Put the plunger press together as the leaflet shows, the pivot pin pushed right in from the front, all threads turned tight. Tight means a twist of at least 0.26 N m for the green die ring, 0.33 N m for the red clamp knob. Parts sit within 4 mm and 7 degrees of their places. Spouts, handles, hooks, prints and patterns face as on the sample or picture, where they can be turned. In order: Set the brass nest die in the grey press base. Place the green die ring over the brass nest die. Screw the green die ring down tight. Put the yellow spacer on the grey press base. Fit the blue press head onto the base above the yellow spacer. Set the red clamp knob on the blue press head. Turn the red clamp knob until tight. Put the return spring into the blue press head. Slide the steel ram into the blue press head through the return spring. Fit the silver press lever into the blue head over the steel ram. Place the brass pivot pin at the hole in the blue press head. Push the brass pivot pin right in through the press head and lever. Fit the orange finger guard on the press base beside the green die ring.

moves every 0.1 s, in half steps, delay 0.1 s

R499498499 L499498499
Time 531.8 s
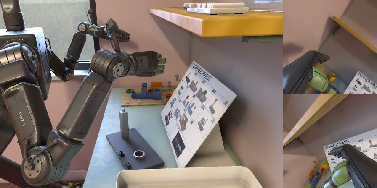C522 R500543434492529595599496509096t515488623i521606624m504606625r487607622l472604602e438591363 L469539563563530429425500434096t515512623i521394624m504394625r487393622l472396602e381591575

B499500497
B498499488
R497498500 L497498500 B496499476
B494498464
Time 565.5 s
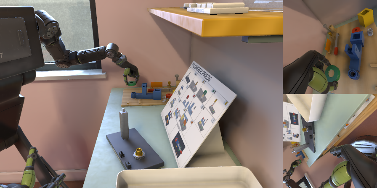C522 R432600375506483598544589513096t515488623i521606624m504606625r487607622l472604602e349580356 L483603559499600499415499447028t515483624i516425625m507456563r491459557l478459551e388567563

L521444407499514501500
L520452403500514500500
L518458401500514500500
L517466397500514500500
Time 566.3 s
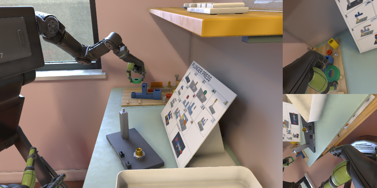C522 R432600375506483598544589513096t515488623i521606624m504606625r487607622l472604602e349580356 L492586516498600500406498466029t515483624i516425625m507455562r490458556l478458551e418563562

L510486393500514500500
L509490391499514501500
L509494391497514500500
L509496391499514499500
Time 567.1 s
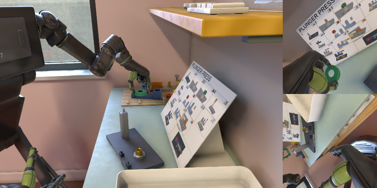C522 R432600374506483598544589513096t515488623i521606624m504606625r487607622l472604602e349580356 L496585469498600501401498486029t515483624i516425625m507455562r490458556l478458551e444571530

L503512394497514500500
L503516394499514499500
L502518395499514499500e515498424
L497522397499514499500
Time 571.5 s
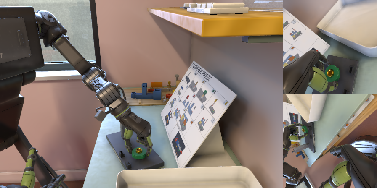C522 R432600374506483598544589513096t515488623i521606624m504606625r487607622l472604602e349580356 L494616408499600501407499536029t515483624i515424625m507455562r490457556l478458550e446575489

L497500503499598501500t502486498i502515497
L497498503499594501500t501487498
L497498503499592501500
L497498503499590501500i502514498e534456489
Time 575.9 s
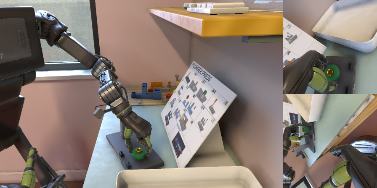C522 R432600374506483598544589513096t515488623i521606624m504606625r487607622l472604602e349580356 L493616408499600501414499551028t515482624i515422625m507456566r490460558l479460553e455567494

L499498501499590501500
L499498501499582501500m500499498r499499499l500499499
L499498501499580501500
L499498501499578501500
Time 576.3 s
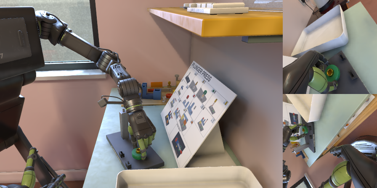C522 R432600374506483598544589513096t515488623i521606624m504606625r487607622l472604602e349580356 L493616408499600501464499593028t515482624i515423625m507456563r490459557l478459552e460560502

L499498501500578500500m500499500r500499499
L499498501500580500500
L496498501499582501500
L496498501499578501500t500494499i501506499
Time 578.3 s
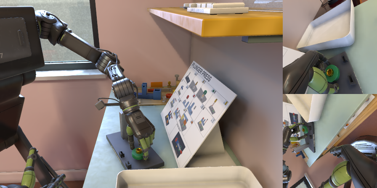C522 R432600374506483598544589513096t515488623i521606624m504606625r487607622l472604602e349580356 L493616408498600500435499576039t515490624i515417625m507456574r490460566l479461559e459561502

L500498500501396499500
L500498500501394499500t500498500i500503500e472518416
L500498503501406499500t500495500i500506500
L500498503503422500500
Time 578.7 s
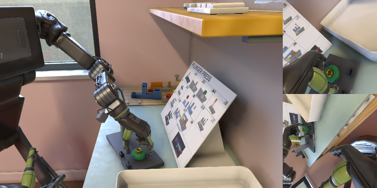C522 R432601374506483598544589513096t515488623i521606624m504606625r487607622l472604602e349580356 L494616408499600499401499510037t515489624i515418625m507456574r490460566l479461559e453567489

L499498504503448500500t500496500i500505500
L497498503t500496500i500500501
L497498503500496500500i500499500
Lt500496500
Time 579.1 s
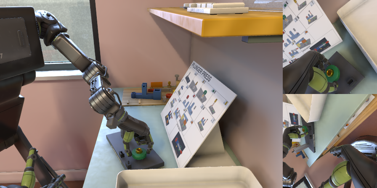C522 R432600374506483598544589513096t515488623i521606624m504606625r487607622l472604602e349580356 L494616408499600500402499480031t515484624i515421626m507456574r490460566l479461559e449567478

Lt500496500
L500498503500522500500t500499500i500502500
L500498503500550500500t500496500i501507500m500500499r500500499
L501500504500576500500t500491499i501511499m500500497r500500497l500500498
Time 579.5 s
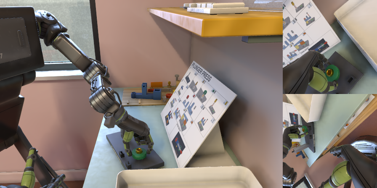C522 R432601374506482598544589513096t515488623i521606624m504606625r487607622l472604602e349580356 L493616408499600500400499491030t516483624i515420625m507456574r490460566l479461559e450568480

L499500504500594500500t500488498i502512499l501500497e531486581
L499500504499604501500t500487498i501511499m500500497r500500497
L499500504499608501500t499486498i501512499m500500497r500500497l501499497
L499498504499600501500m500500497r500500497
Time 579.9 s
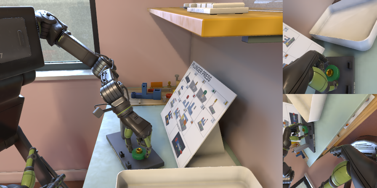C522 R432600374506483598544589513096t515488623i521606624m504606625r487607622l472604602e349580356 L493616408498600501418498558028t516482624i515422625m507456570r490460562l479461556e456565496

L499500504499588501500t499487498i501513498m500500497r500500497l500500498
L500500503497582500500m500500497r500500497l500500498e525460509
L501500504499578499500
L503498503500574500500t500488498m500500497r500499498l500499498
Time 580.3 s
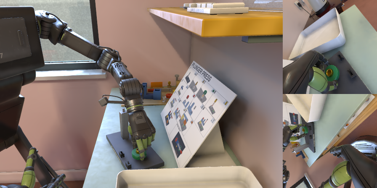C522 R432600374506483598544589513096t515488623i521606624m504606625r487607622l472604602e349580356 L493616408499600501471499596028t516482624i515422625m507456566r490460559l479461553e462557502

L503498503500574500500
L501500501499580501500
L501500501499584501500t498488498i501512499m500499498l500499499
L499498501499574501500t499494499i501506499m500499500
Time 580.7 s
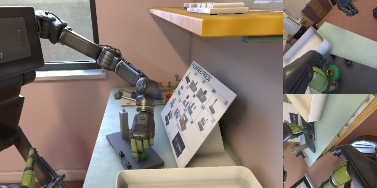C522 R432600374506483598544589513096t515488623i521606624m504606625r487607622l472604602e349580356 L493616408499600501527500596028t517482625i515422625m507456564r490459557l479460552e463554494

L499498501500556500500t499500500i500499500m500500501l500500501
L499498501500544500500t500502500i500498500l500501501
L499498501500536500500t500504500i500496500
L496496501500522500500t499507500i500495500m500501503r500500502l500500502
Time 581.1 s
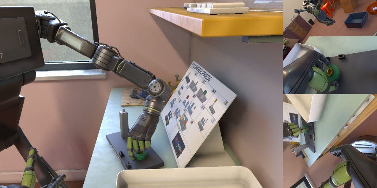C522 R432600374506483598544589513096t515488623i521606624m504606625r487607622l472604602e349580356 L494616408499600500563501578031t517484625i515420625m507456565r490459557l478460552e461549477

L494496503500506500500m500501506r500502503l500500502
L497496506500488500500t499504500i500499500m500500506r500501505l501501505
L497498506500472500500t499501500m500500506
L497498506500464500500l501501504
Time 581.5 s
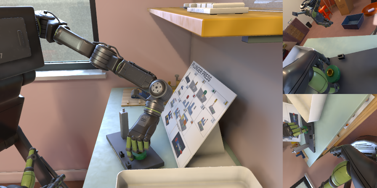C522 R432600374506483598544589513096t515488623i521606624m504606625r487607622l472604602e349580356 L494616408499600500563501578039t516490625i515416625m507457570r491461562l479461556e460547472

L497498503500458500500r500500502l500500502e512520567
L499498501500440500500m500500501r500500502l500500502
L499498501500424500500
L497496503497420500500r500500502
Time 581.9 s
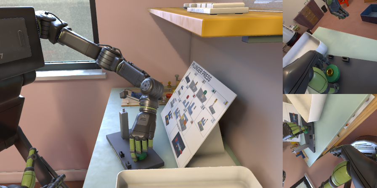C522 R432601374506483598544589513096t515488623i521606624m504606625r487607622l472604602e349580356 L494616408499600501528499596038t515490625i515416625m507457573r491461564l479461559e463553489

L496496501497424500500r500499501
L496498501499426501500
L496498499499426501500
L497498500499426501500
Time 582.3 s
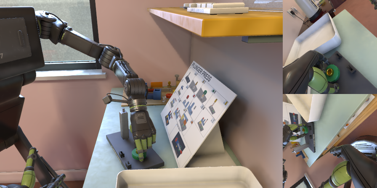C522 R432600374506483598544589513096t515488623i521606624m504606625r487607622l472604602e349580356 L493616409499600501472499596038t515490625i515416625m507457574r491460565l479461560e463554502

L500496500500422500500
L500496500500412500500
L500498500500400500500
L501498501501394499500
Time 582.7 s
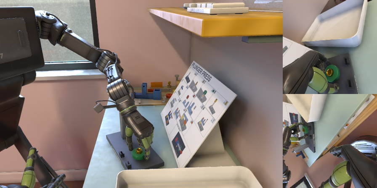C522 R432600374506483598544589513096t515488623i521606624m504606625r487607622l472604602e349580356 L493616408498600500422499562038t515490625i515416625m507457574r491460565l479461560e460560500

L501498501501396499500t500496500i500505500
L499498501501408499500
L499498501503428500500t500496500i500505500
L499498504503458500500t500497500i500505500
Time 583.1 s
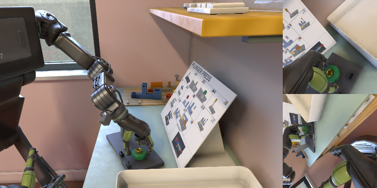C522 R432600374506483598544589513096t515488623i521606624m504606625r487607622l472604602e349580356 L493616408499600499400499496033t515487625i515421625m507457574r491460565l479461560e453566485

Lt500497500i501500500
Lt500496500i500499500
Lt500496500i500499500
L499498501500504500500t500497500i500504500
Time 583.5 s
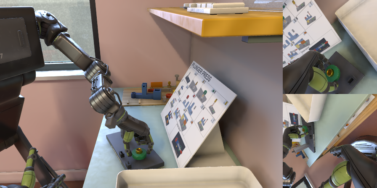C522 R432600374506483598544589513096t515488623i521606624m504606625r487607622l472604602e349580356 L494616408499600500401499484031t516484625i515420625m507457574r491460565l479461560e451566480

L499500501500526500500t500493499i501509499m500500498r499500498l500500498e512494524
L500500503499554501500t500489498i501514498m500500497r499500497
L500498503499580501500m500500497l501500497
L499498504500596500500t500488498i501513499m500500497r500500497
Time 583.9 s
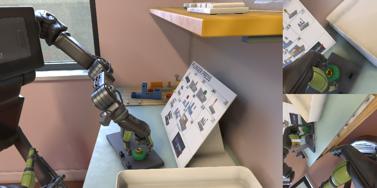C522 R432600374506483598544589513096t515488623i521606624m504606625r487607622l472604602e349580356 L494616408498600500401498511028t516483624i515423625m507457571r490460563l479461558e454565485

L499498504500602500500t500487498m500500497r500500497l501499497e530472571
L497498503499600501500m500500497
L499498504499592501500t499488498i501513498m500500497r500499497l500500498
L499500504499582501500m500500497l500500498
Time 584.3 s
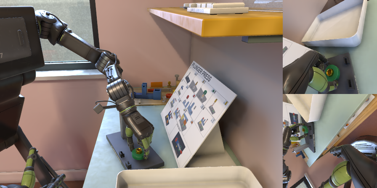C522 R432600374506483598544589513096t515488623i521606624m504606625r487607622l472604602e349580356 L493616408499600501434498575028t516482624i515422626m507457568r490460560l479460555e459560500

L500500503499576501500
L500498503499572501500m500500497r500499498l500499498e517470489
L500498503499570501500
L500498503500572500500
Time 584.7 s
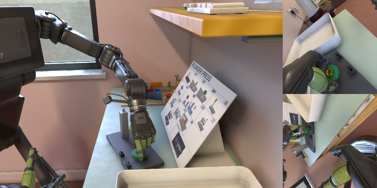C522 R432600374506483598544589513096t515488623i521606624m504606625r487607622l472604602e349580356 L493616408499600501484499599028t516482624i514422625m507457564r490459558l478460553e464554501

L500498503500578500500i502513498m500499499r500499499l500499499
L500498503500580500500t499491499i502511499
L499498501500574500500t500496500i501504500
L499498501500564500500t500501500i499499500m500501501r500501501l500501501
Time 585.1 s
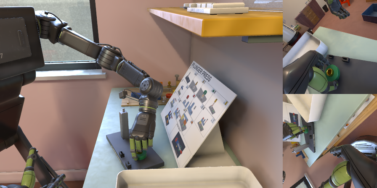C522 R432600374506483598544589513096t515488623i521606624m504606625r487607622l472604602e349580356 L494616408499600500540500592029t516482624i515422625m507456563r490458557l478459551e463552490

L497498503499544501500t500503500i499497500
L496498501501520501500t499505500i499495500
L497498503501490499500t499507500i500494500m500500504r500500503l501501502
L499498504501464499500t499505500i501497500m500500506r500500504l501501504
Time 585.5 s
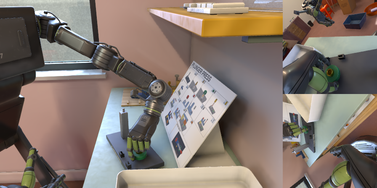C522 R432600374506483598544589513096t515488623i521606624m504606625r487607622l472604602e349580356 L493616408498600500561501579034t516487625i514418626m507457564r490459558l478460552e461548475

L498498507500444500500t499502500m500500506r500501503l501501503e514522586
L497496503499428501500m500500506r500500502
L497498503497422500500r500500502l500500502
L497498500497424500500m499499503r500500502
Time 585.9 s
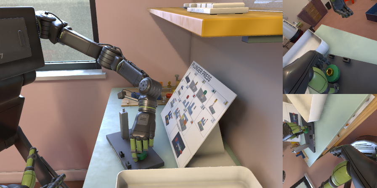C522 R432600375506483598544589513096t515488623i521606624m504606625r487607622l472604602e349580356 L494616408499600501521500598038t515490625i515416626m507457572r490459562l479461556e464552492

L497496500499428501500r500500502
L497498500499430501500r500500502l500500502
L499498501500430500500m500500501r500500502
L499498501501428501500
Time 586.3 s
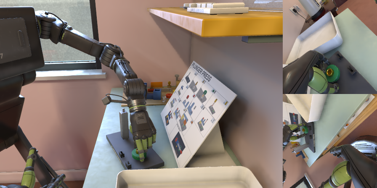C522 R432600374506483598544589513096t515488623i521606624m504606625r487607622l472604602e349580356 L493617408499600500468500595039t515490625i515416626m506456574r490459564l478461558e464553502

L499498501500420500500r500501501l501500501
L500498500500412500500
L500496500500404500500r500500501
L501496501501402499500
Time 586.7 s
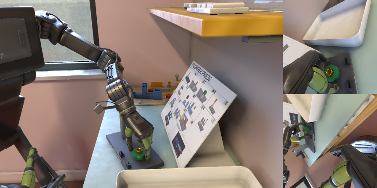C522 R432600374506483598544589513096t515488623i521606624m504606625r487607622l472604602e349580356 L493617408498600500419498559039t515490625i515416626m506456574r490460566l479461560e461558500

L500498500501402499500
L500500503501402499500
L499500504503410500500t500496500i500505500
L497498503501422501500e474492419
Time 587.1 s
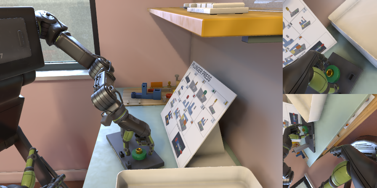C522 R432600374506483598544589513096t515488623i521606624m504606625r487607622l472604602e349580356 L494616408499600499400499491039t515490625i515416626m506456574r490460566l479461560e455564485

L497498503501446501500t500496500i500505500
Lt500497500i500505500
L499498504500494500500t500497500i500501500
Lt500496500
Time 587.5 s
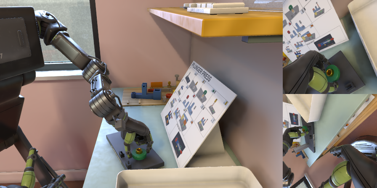C522 R432600374506483598544589513096t515488623i521606624m504606625r487607622l472604602e349580356 L494617408498600500408498461031t515485625i515421626m506456574r490460566l479461560e451563473

Lt500500499i500502500
L499498501500514500500t500496499i500507499m500500499r500500499l500500499
L499498501500540500500t500492499i501512499m500500497r500500497l500500497
L500498503500564500500t501488499i502514498
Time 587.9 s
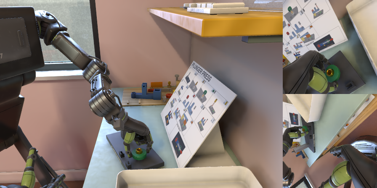C522 R432600374506483598544589513096t515488623i521606624m504606625r487607622l472604602e349580356 L494616408499600500406499467030t515484624i515422625m506456574r490460566l479461559e451563474

L500498503500582500500m500500497r500500497e530496577
L499498501500592500500t500487498i501513498m500500497r500500497l501499498
L499498501499596501500m500500497l501499498
L497500503497596500500m500500497r500500497l501499498e526474570
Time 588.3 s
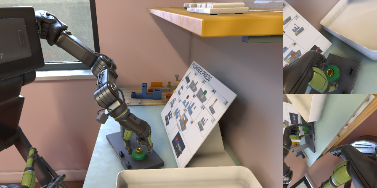C522 R432600374506483598544589513096t515488623i521606624m504606625r487607622l472604602e349580356 L494617408498600501404498529029t515483624i515423625m506456570r491460562l479460556e457563489

L497498503497596500500t501488498m500500497r499500497l500500498
L497498503499590501500
L497500503499582501500i502514498m500500497r500499497l500500498
L497498503499576499500
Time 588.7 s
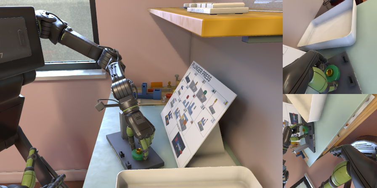C522 R432600374506483598544589513096t515488623i521606624m504606625r487607622l472604602e349580356 L493617408498600501445499583028t515483624i514422625m506456567r490460559l479460554e462557501

L500498503499572499500m500500497r500499498l500499498e516472490
L500498503500570500500
L499498501500570500500
L497498503500572500500m500499499r499498499l500499499
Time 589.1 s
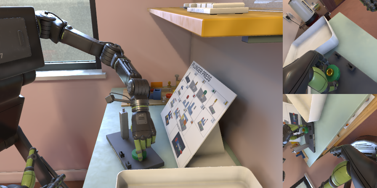C522 R432600374506483598544589513096t515488623i521606624m504606625r487607622l472604602e349580356 L494617408499600501495499600028t516483624i515423625m506456563r490459557l478459551e465551500

L497498503500576500500t500489499r500499500
L497498503500574500500t500495499i501506499
L497498503500568500500t500501500i500499500m500501501r500501500l500501501
L497498503500548500500t500502500i500497500r500501500
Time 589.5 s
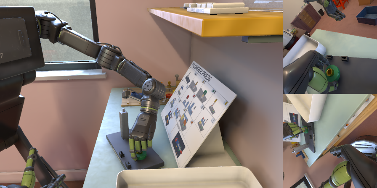C522 R432600374506483598544589513096t515488623i521606624m504606625r487607622l472604602e349580356 L494616408499600500547500588030t515483624i515422625m506455563r490458556l478458551e464551487

L497498503500522500500t500504500i500496500
L499498504500490500500t500505500i500495500m500500503r500501502l500500502
L500498506500460500500t499505500m500500506r500501504
L500498506501440499500t499503500m500500506l501501505e516516585
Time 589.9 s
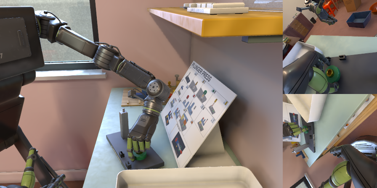C522 R432600374506482598544589513096t515488623i521606624m504606625r487607622l472604602e349580356 L493617408498600500553501585037t515488624i515417625m506456565r490459558l478459553e462549479

L500496503499430499500t500501500m500500506r500500506l501501503
L499498501499426499500m500500505r500500505l500500503
L496498501499426501500r500500504l500500502
L496498501499430501500m500500502
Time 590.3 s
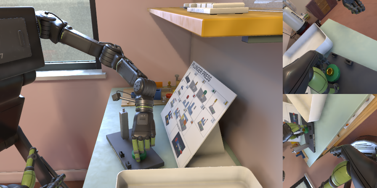C522 R432600374506483598544589513096t515488623i521606624m504606625r487607622l472604602e349580356 L494617408499600501504499600039t515490624i515416625m506457573r490460564l478460557e465551496

L497498500499434501500r500500502l500500501
L499498501499432501500r500500501l500500501
L499498501500428500500
L500496500500424500500
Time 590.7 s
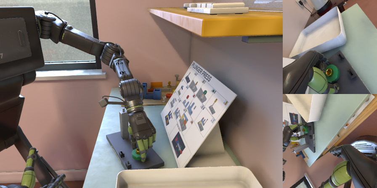C522 R432600374506483598544589513096t515488623i521606624m504606625r487607622l472604602e349580356 L493617409498600500455499589039t515490624i515416625m506457574r490460566l478460558e465551502

L500496500500416500500l501501501
L500498500500404500500
L501498501501394499500
L501498501501390499500
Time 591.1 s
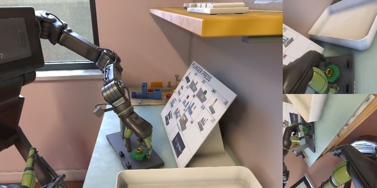C522 R432600374506483598544589513096t515488623i521606624m504606625r487607622l472604602e349580356 L493617408498600500410498543039t515490624i515416625m506457574r490460566l479461559e461558497

L500498503501396499500t499495500i500505500e468512403
L497498503503410500500
L497498503503434500500t500495500i500505500
L497498503503466500500t500496500i500505500
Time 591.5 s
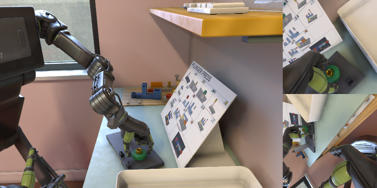C522 R432600374506483598544589513096t515488623i521606624m504606625r487607622l472604602e349580356 L494617408499600500404498473033t515486624i515420625m506457574r490460566l479461559e454562479

L499498504500490500500t500496500i501500500
hold
Lt500501500i500501500
L499498501500510500500t500496500i500507500r500500499
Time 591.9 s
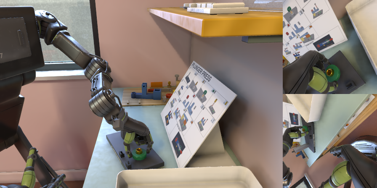C522 R432600374506483598544589513096t515488623i521606624m504606625r487607622l472604602e349580357 L493617408499600500407499465030t515484624i516421625m506457574r490460566l479461559e452562475

L500498500500534500500t501491499i501512499m500500497r500500497l500500498
L500498503500560500500t501488498i501513498l501500497
L500498503500580500500m500500497r500500497e530492574
L499498501499590501500t500487498i501513498m500500497r500500497l501499497
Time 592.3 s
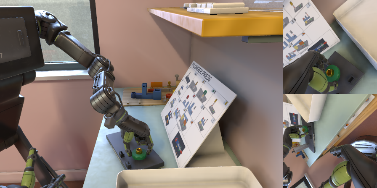C522 R432600374506483598544589513096t515488623i521606624m504606625r487607622l472604602e349580357 L494617408499600500400499496028t515483624i515423625m506457571r490460563l479461557e455562481

L499498501499594501500m500500497r500500497
L497498503497596500500m500500497r500500497l500500498e526474567
L497498503497596500500m500500497r500500497l500500498
L497498503499592501500
